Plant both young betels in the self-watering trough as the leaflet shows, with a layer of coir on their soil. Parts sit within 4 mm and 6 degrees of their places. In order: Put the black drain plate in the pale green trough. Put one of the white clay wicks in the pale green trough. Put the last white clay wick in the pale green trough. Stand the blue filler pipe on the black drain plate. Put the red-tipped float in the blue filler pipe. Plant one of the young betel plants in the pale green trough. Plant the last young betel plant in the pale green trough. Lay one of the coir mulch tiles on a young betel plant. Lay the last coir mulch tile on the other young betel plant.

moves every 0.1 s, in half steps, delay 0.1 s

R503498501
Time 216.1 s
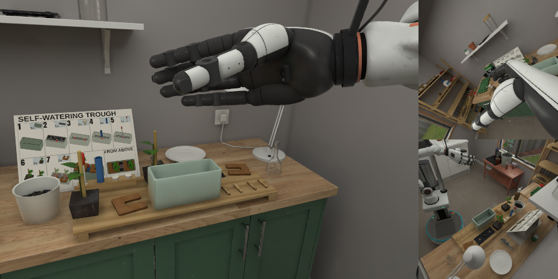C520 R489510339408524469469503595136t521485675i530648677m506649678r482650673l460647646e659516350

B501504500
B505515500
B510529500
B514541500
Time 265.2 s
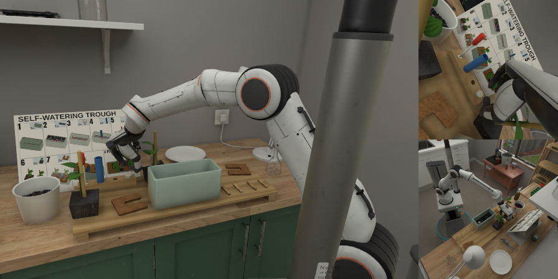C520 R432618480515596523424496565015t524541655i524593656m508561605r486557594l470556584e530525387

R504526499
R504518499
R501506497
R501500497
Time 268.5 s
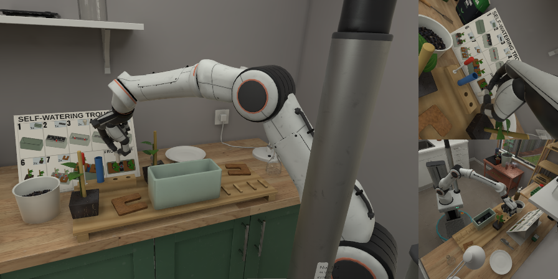C520 R423598477514596523424496565006t524547655i525584657m509564589r486560580l469559572e528525386

R447446471
R449484472
R463510480
R484518491
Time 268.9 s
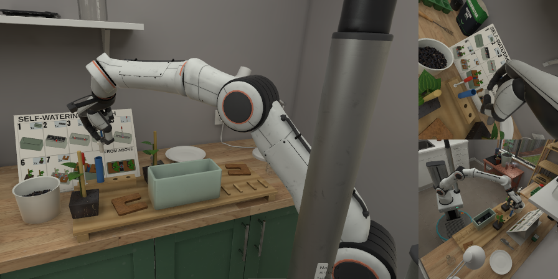C520 R412589471515596523424496565006t524547655i525584657m509564589r486561579l469559572e521530386

R497510497
hold
hold
hold
R499502498
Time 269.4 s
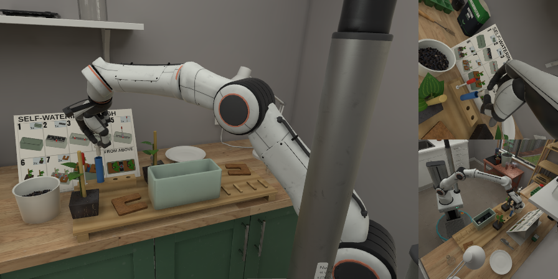C520 R410591470515596523424496564006t524547655i525584657m509564589r486561579l469559572e519532386

R499506498
R499506498
R502504499
R502504499
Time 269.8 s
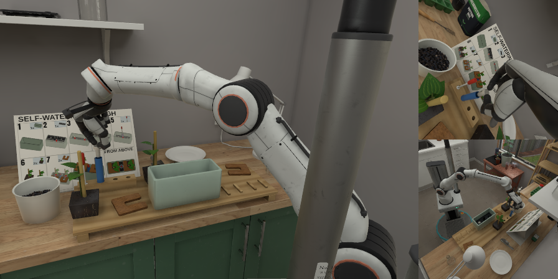C520 R410593470515596523424496564006t524547655i525584657m509564589r486561579l469559572e519532386

R504506499
R503506497
R501504497
R502506499
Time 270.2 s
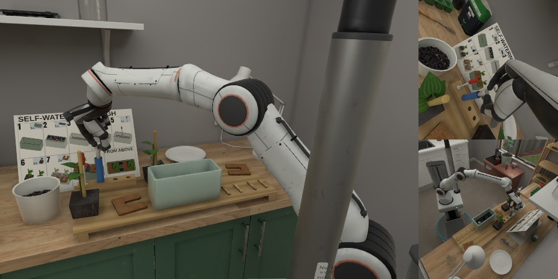C520 R410594471514596523424496564006t524547655i525584657m509564589r486561579l469559572e519532386

R504508499
R504508499
R501508497
R501508497
